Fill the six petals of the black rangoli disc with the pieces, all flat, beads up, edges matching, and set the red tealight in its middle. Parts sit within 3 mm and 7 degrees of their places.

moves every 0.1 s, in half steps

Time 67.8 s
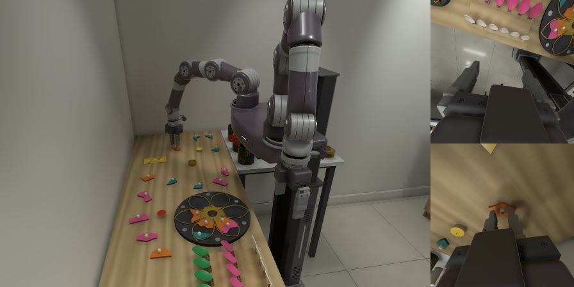C527 R439686615500600500410500544026e469569593 L550621397500600499475501597094e554504432

R504528502
R502518498
R500510498500500500482
hold
R502500500
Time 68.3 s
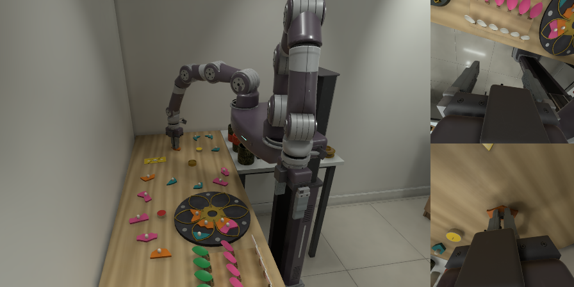C527 R439690615500600500410500544012e469574594 L550622397500600499475501597094e554504432

hold
R502496500
R502486500500500500496
R502472498500502500500
R505456487500508500500
R509448473500516500500
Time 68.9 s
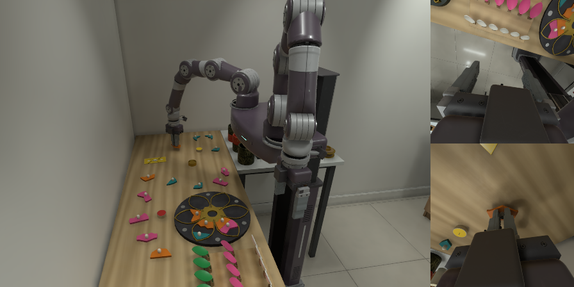C527 R440684614500600500412500547012e469568593 L550621397500600499475501597094e554504432

R522456443500524500500
R532472412500534500500
R538486391500540500500
R541494382500544498500
R542498380498544498500
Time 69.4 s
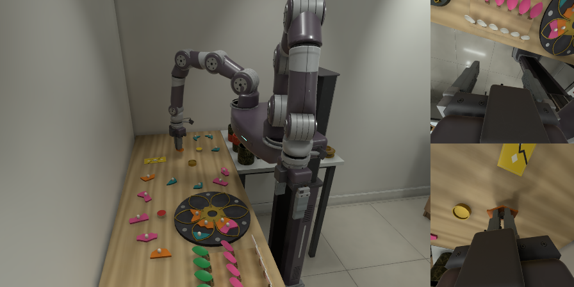C527 R447679591499600501430499572012e466555582 L550622397500600499475501597094e554504432

R542500380498544500500
R541502386498544500500e491492421 Le500500502
R538502393500542498500e512500412 Le500502500
R537500389500542498500e533502402 Le500500498
R537498385498542500500
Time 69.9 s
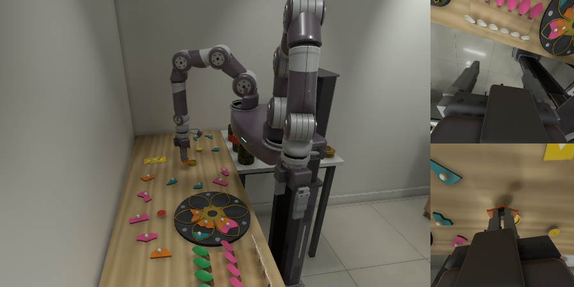C527 R459679558500600501467499594012e465553559 L550621397500600499475501597094e554504432

R538500381498544500500
R540500380498546500500
R540500378498546500500
R538502379496544498500
R538502379496544498500
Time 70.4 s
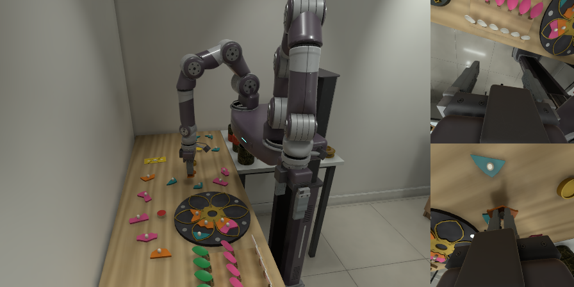C527 R470680526500600501508499600012e477554531 L550622397500600499475501597094e554504432

R538500379498546500500
R538500379498546500500
R538502379496546500500
R539502383496544500500
R537500389498540500500
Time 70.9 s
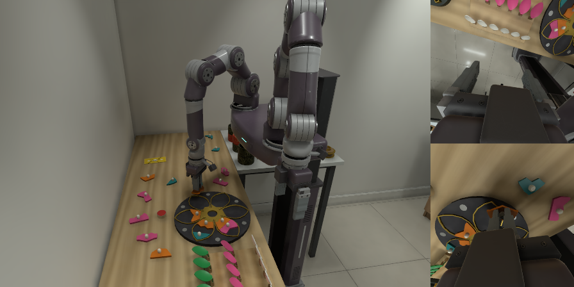C527 R480680494499600501547499588012e486554503 L550622397500600499475501597094e554504432

R531500404498534498500
R523502423496528498500
R516502444496520500500
R510500465498512500500
R506498483
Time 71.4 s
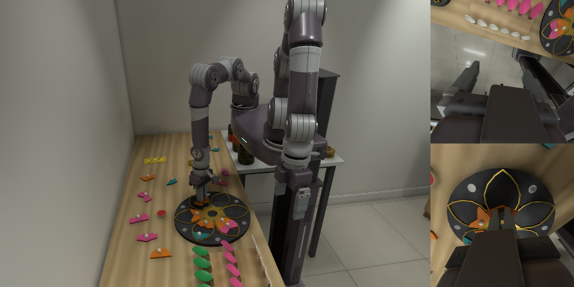C527 R485681479500600500564500577012e491554486 L550622397500600499475501597094e554504432

hold
R502500500
hold
hold
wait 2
R500498504
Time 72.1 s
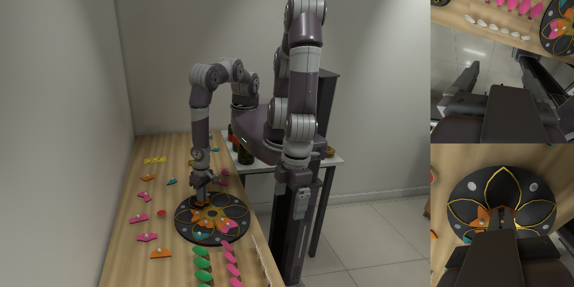C527 R486681478500600500563500577012e491554486 L550622397500600499475501597094e554504432

hold
R500500504
hold
hold
R499506506
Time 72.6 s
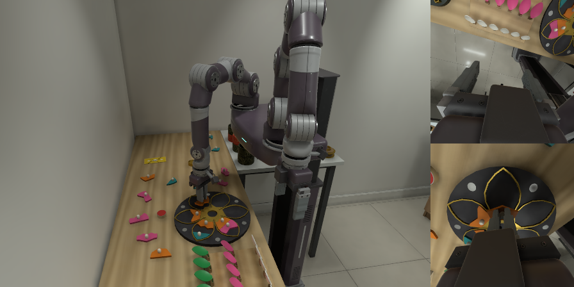C527 R485681478500600500563500577012e491555486 L550622397500600499475501597094e554504432

R499514508
R498516504
R500514502
R500514502
R500512502
